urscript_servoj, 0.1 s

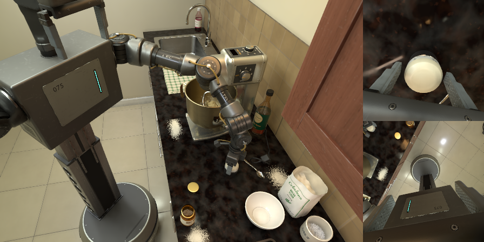R joints 155 6 -116 80 82 115 -37, 315 -39 701, 0 0 -100, 0 -100 0, 110. L joints 85 22 -125 57 -56 15 -43, 629 315 49, 0 0 -100, -11 99 0, 78. Torso joints 921. Camera 780 -325 933, -40 59 -70, 83 56 0
servoj([2.7078, 0.1094, -2.0284, 1.4014, 1.4367, 2.0092, -0.6541]) # right
rq_move(0) # right
servoj([1.4918, 0.3816, -2.1869, 0.9951, -0.9699, 0.2687, -0.7438]) # left
rq_move(75) # left
set_torso([0.921])

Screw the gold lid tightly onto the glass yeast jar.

servoj([2.7072, 0.1089, -2.0290, 1.4015, 1.4390, 2.0092, -0.6523]) # right
servoj([1.5146, 0.3919, -2.1806, 1.0242, -0.9875, 0.2645, -0.7358]) # left
